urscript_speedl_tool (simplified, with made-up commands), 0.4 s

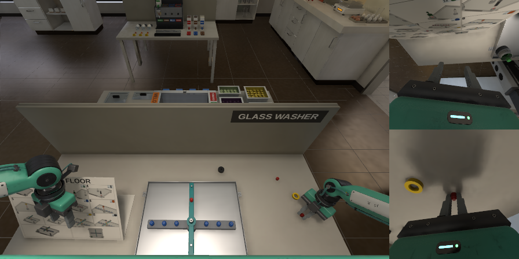R 485 851 248, -30 94 -17, 50 0 -86, 14. L -427 627 167, -10 94 -33, 95 0 -31, 53. Base. Head 0 48. Camera 867, 0 75 67, 100 0 0

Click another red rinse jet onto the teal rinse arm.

right: speedl(in_tool([-0.068, -0.014, -0.035, 0.00, 0.00, 0.00]), a=5)
right: rq_move(255)
left: speedl(in_tool([0.000, 0.000, 0.000, 0.00, 0.00, 0.00]), a=5)
left: rq_move(132)
set_base([0.000, 0.000, 0.000])
set_head([0.00, 0.00])
